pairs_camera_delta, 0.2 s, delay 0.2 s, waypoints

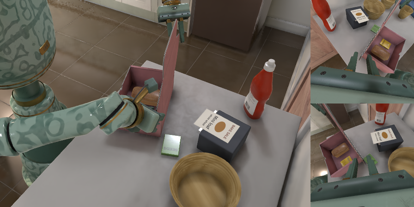R 0 28 767, 44 4 90, 79 45 -41, 27. L 79 -230 1006, 15 99 5, -98 15 -13, 27. Base. Camera 781, 0 -67 -74

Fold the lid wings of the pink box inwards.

R: position x=-5 y=-5 z=+25 rotation rx=-0.2 ry=+0.3 rz=+0.1 grip=-19 | L: position x=-15 y=+25 z=-2 rotation rx=+0.1 ry=-0.4 rz=+0.2 grip=-26 | base forward=+0 left=+0 turn_left=+0.0
